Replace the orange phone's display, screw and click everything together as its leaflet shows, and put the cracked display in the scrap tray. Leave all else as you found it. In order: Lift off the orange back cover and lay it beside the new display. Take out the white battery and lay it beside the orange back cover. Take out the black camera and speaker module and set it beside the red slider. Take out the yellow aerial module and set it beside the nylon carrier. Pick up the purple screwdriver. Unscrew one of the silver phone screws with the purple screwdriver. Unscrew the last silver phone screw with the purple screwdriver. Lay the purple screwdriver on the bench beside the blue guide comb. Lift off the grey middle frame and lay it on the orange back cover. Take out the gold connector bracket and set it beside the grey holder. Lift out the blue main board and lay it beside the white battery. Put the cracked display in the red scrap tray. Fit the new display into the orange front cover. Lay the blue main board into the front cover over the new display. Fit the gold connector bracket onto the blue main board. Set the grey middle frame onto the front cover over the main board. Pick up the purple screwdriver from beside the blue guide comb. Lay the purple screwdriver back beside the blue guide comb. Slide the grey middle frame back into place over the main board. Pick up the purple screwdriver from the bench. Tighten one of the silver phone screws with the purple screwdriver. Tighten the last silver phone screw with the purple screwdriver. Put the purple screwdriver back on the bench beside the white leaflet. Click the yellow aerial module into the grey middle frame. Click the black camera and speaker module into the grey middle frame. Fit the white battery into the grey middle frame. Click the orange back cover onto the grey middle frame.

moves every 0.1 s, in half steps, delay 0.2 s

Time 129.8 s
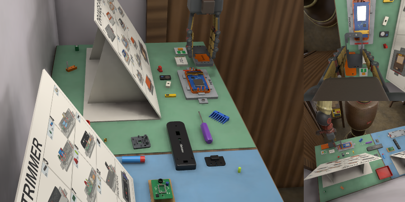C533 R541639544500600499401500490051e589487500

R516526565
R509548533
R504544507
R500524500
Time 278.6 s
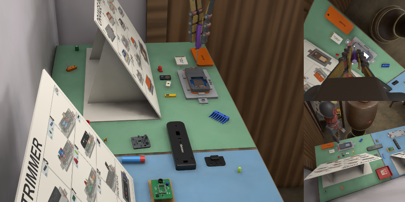C533 R537624530500600500587500450014e594478487

R497498497500372500500
R497498497500372500500
R499496496499372501500
R499496496499374501500
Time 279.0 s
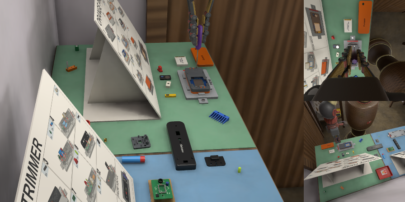C533 R536624530500600500593500537014e593479487

R501498496499374501500
R501498496500372500500
R503498494500372500500
R503498494501372501500
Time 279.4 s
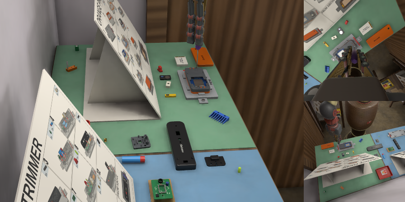C533 R535625529500600499529500596014e593479487

R503500494499380501500
R504500496499422501500
R501500499500468500500
hold
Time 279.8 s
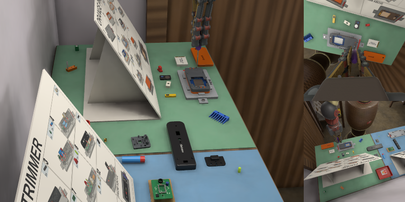C533 R535625528500600500447500585014e593479486

R499500499
R499500499
R499500499
R499500499
